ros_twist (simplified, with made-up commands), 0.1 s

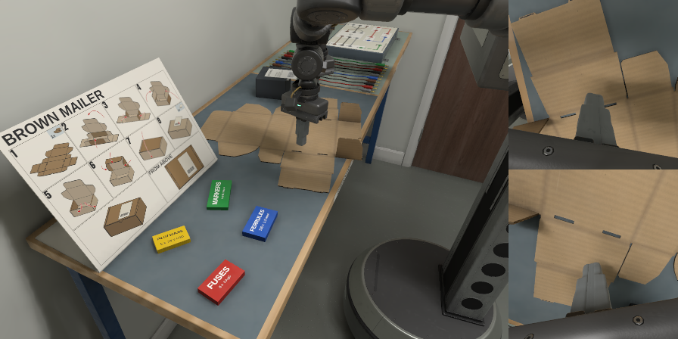R 518 -80 68, 0 -5 -100, 80 60 -3, 0. L 489 198 67, -1 5 -100, 92 -39 -3, 0. Base. Camera 339 984 566, 27 -75 -60, -94 -33 -1

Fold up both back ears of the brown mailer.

right_twist: {linear: {x: 0.173, y: -0.091, z: -0.080}, angular: {x: -0.03, y: -0.02, z: 0.00}}
right_gripper: {position: 0.000}
left_twist: {linear: {x: 0.147, y: 0.134, z: -0.082}, angular: {x: 0.02, y: -0.01, z: 0.00}}
left_gripper: {position: 0.000}
cmd_vel: {linear: {x: 0.000, y: 0.000}, angular: {z: 0.00}}
